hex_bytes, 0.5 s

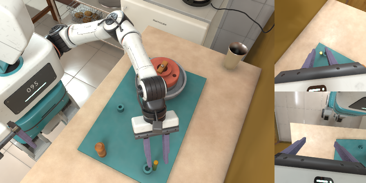R -347 614 156, 0 100 0, 55 0 84, 128. L 64 701 191, 9 87 -49, -98 -1 -20, 43. Camera 1837, 0 84 54, 100 0 0

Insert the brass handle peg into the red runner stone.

8007FF80080080080000075080693081A80680FAAA
